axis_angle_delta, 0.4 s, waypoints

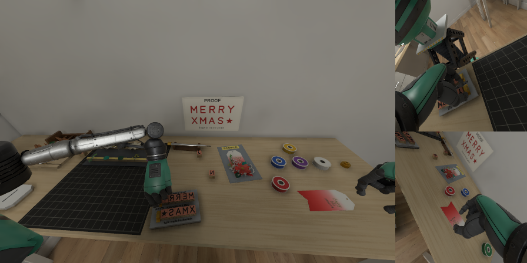R 423 -328 138, 1 0 -100, 70 71 0, 18, tips 15 24 124, 16 70 126, 6 44 74, -10 40 66, -22 39 60. L 319 235 46, 1 1 -100, 91 40 1, 14, tips 15 -27 124, 15 -67 125, 7 -44 68, -10 -41 61, -21 -39 55. Base. Head 17 29. Camera 139 27 471, 78 26 -57, 29 -96 -3

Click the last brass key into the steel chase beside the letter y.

right position: 0.0 0.0 0.0; gripper: 1.8; thumb: 0.0 0.0 0.0; index: 0.0 -0.1 0.0; middle: 0.0 0.0 0.0; ring: 0.0 0.0 0.0; little: 0.0 0.0 0.0
left position: -3.0 3.7 6.1; rotation: -0.23 0.61 0.76 0.7; gripper: 3.2; thumb: 0.0 1.5 0.0; index: -0.1 -1.4 0.0; middle: 0.0 0.1 0.4; ring: 0.0 0.0 0.3; little: 0.0 0.0 0.4
base: 0.0 0.0 0.0
